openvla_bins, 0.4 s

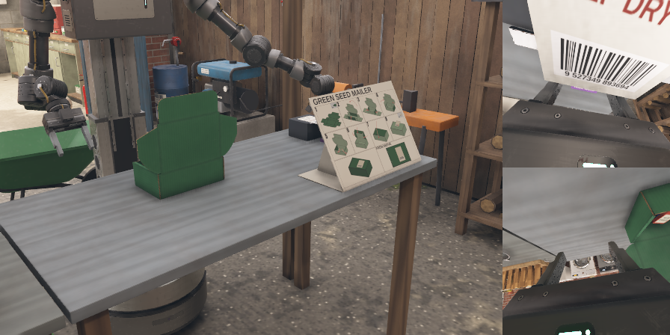R -517 -56 1425, 44 87 -23, 77 -24 59, 80. L 332 -123 1913, 25 97 7, 75 -24 62, 80. Base. Camera 574, -2 -94 -34

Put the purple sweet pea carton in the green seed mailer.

128 128 128 128 128 128 185 128 133 130 129 128 129 186 128 128 128
